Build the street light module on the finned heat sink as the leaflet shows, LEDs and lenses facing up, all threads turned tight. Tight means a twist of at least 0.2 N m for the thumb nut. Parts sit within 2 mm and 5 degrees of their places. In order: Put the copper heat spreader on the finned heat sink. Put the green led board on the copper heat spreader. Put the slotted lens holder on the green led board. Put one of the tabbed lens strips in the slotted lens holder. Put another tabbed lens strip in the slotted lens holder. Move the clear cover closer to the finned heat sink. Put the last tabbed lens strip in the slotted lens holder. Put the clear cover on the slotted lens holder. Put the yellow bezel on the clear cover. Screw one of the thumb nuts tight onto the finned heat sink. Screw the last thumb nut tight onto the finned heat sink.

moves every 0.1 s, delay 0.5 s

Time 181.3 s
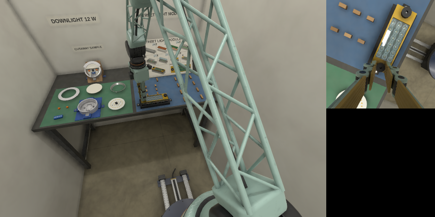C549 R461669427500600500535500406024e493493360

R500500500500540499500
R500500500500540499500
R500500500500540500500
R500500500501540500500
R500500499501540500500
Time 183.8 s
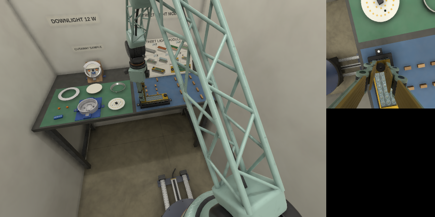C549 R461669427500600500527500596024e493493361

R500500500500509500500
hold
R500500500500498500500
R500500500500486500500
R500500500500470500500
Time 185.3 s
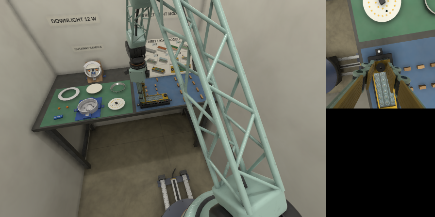C549 R461669427500600500494500600034e493493360

R500499500500460500500
R500500500500460500500
R500500500500460500500
R500500500500460500500
R500500500500460500500
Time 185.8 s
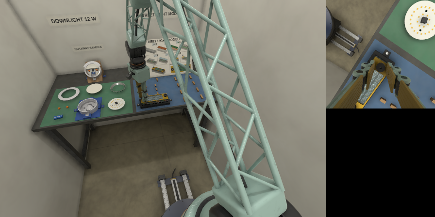C549 R461669427500600500427500569034e493493361

R500500500500460500500
R500500500500461500500
R500500500499460500500
R500500500499460500500
R500501500500460500500
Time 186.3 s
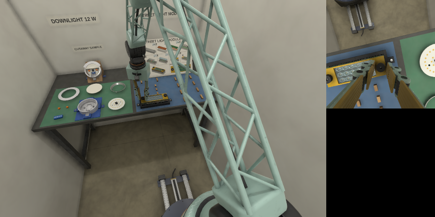C549 R461669427500600500400500500034e493493360

R500500500500460500500
R500500500500460500500
R500500500500460500500
R500500500500460500500
R500500500500460500500
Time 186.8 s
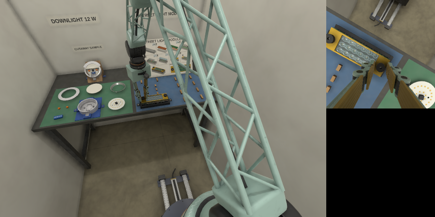C549 R461669427500600500427500432034e493493361

R500500500500460500500
R500500500500460500500
R500500500500461500500
R500500500500460500500
R500500500500460500500
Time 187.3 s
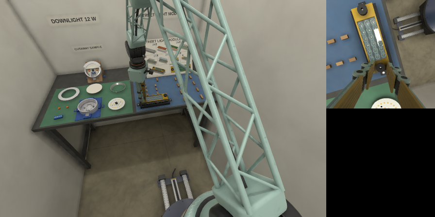C549 R461669427500600500493500400034e493493360

R500500500500460500500
R500500500499460500500
R500500500499460500500
R500500500500461500500
R500500500500461501500
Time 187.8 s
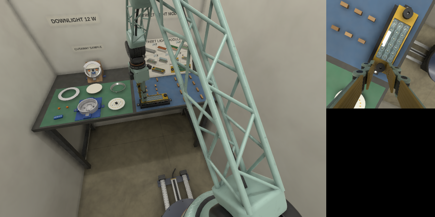C549 R461669427500600500563500422034e493493360

R500500500500462500500
R500500501500465500482
R500500500500475500500
R501500500500489500500
R500500500
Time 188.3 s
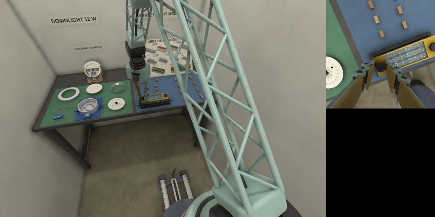C549 R461669427500600500599500486034e493493361

hold
hold
hold
hold
R500500500500517500500
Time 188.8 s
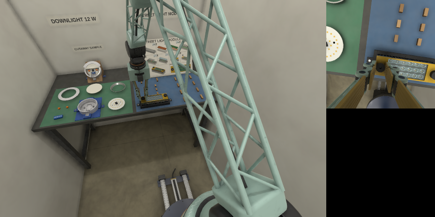C549 R461669427500600500597500522024e493493360

R500500500500534500500
R500500500500540500500
R500500500500540500500
R500500500500540500500
R500500500500540500500
R500500500500540500500
R500500500500540500500
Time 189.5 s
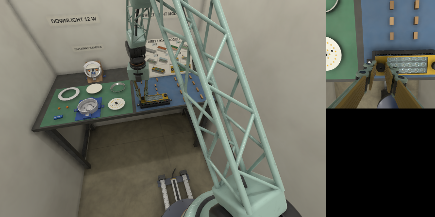C549 R461669427500600500600500490024e493493361

R500500500500540500500
R500500500500540500500
R500500500500540500500
R500500500500540500500
R500500500500540500500
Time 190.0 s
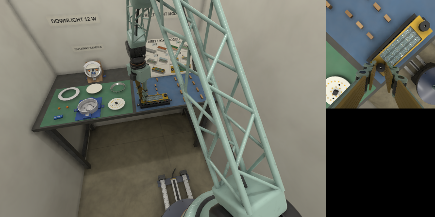C549 R461670427500600500566500425024e493493361

R500500500500540500500
R500500500500539499500
R500500500500540499500
R500500500500540500500
R500500500501540501500
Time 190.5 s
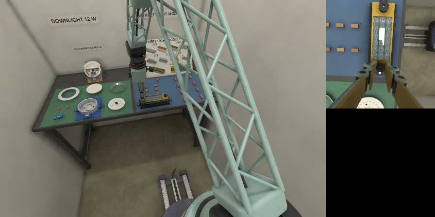C549 R461670427500600500497500400024e493493361

R500500500501540500500
R500500500500540500500
R500500500499540500500
R500500500500540500500
R500500500500540500500
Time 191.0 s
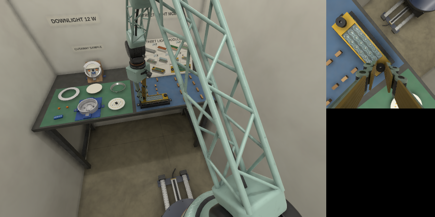C549 R461670427500600500430500429024e493493360

R500500500500540500500
R500500500500540500500
R500500500500540500500
R500500500500540500500
R500500500500540500500
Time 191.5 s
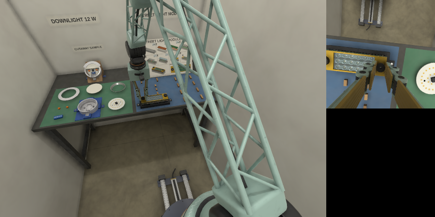C549 R461670427500600500400500496024e493493361

R500500500500540500500
R500500500500540500500
R500500500500540500500
R500500500500540500500
R500500500501540500500
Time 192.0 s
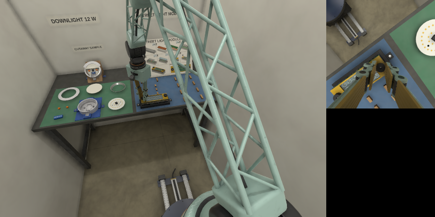C549 R461670427500600500424500565024e493493361

R500500500501540500500
R500500500500540500500
R500500500500540500500
R500500500500539500500
R500500500500537500500
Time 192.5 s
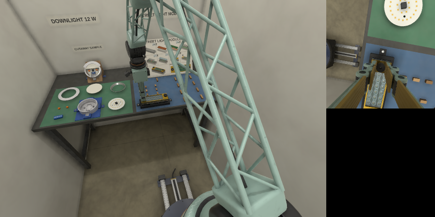C549 R461670427500600499489501599024e493493361

R500500500500534500510
R500500500500522500500
R500499500500509500500
hold
R500500500500498500500
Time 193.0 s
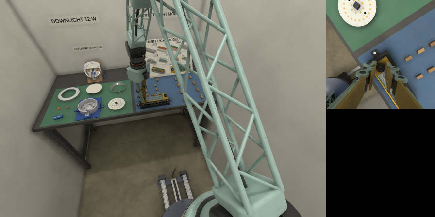C549 R461670427500600500559500581024e493493361

R500501500500486500500
R500500500500470500500
R500500500500461500500
R500500500500460500500
R500500500500460500500
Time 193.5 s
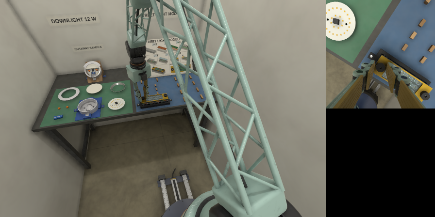C549 R461669427500600500579500562034e493493361

R500500500500460500500
R500500500500460500500
R500500500500460500500
R500500500500460500500
R500500500500460500500
